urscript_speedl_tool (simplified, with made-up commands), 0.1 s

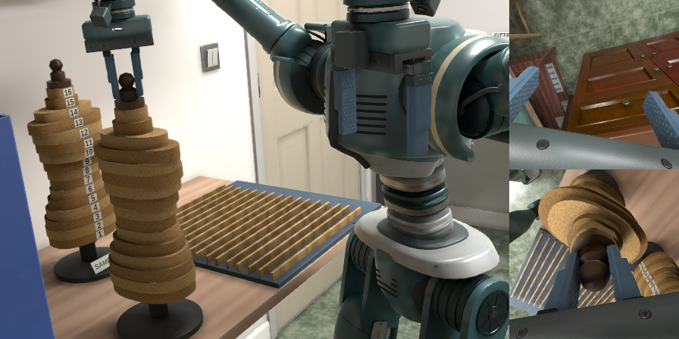R -234 190 1084, 2 100 2, -99 2 -17, 29. L 123 186 672, 0 100 0, 46 0 -89, 110. Base. Camera 654, -2 31 95, 100 8 0

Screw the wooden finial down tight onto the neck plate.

right: speedl(in_tool([0.000, 0.000, 0.000, -0.03, 0.01, 0.01]), a=5)
right: rq_move(163)
left: speedl(in_tool([0.000, 0.000, 0.000, 0.00, 0.00, 0.00]), a=5)
left: rq_move(0)
set_base([0.000, 0.000, 0.00])
